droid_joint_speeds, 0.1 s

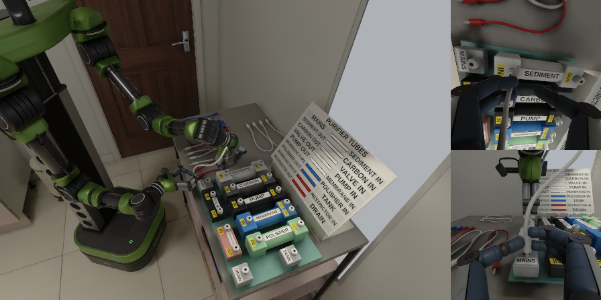R joints 9 2 104 86 -87 12, 608 -94 973, 80 60 1, 59 -80 9, 4, tips 0 -10 125, 12 11 130, -12 12 131. L joints -27 51 63 -43 -89 -124, 736 -12 978, 11 9 -99, 78 61 14, 22, tips 0 20 130, 12 -19 130, -12 -19 131. Torso joints 549. Base. Camera 870 -717 1757, -16 70 -70, 97 23 1

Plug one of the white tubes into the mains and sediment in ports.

[0.00, 0.00, 0.00, 0.00, 0.00, 0.00, 1.00, 0.000, 0.000, 0.000, 0.000, 0.000, 0.000, 0.000, 0.000, 0.000, 0.00, -0.02, -0.01, 0.00, 0.02, 0.02, 0.82, 0.000, 0.000, 0.000, 0.000, 0.000, 0.000, 0.000, 0.000, 0.000, 0.000, 0.000, 0.000, 0.00]
